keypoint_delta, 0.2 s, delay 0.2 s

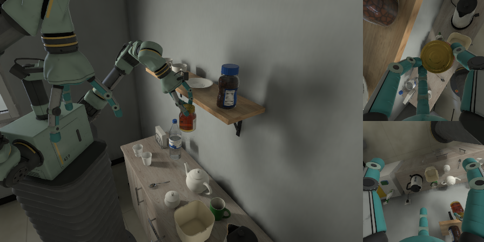R -233 234 420, 0 100 0, 25 0 97, 142, tips 0 -82 147, 71 41 147, -71 41 147. L 22 362 751, 56 83 0, -12 8 -99, 38, tips 0 62 150, 7 -7 147, -7 -6 147. Camera 1008, 0 51 86, 100 0 0

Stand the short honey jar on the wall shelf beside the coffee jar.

R499500500501500501501500501 L489405553504499521496502492t500476500i493515493m508515493
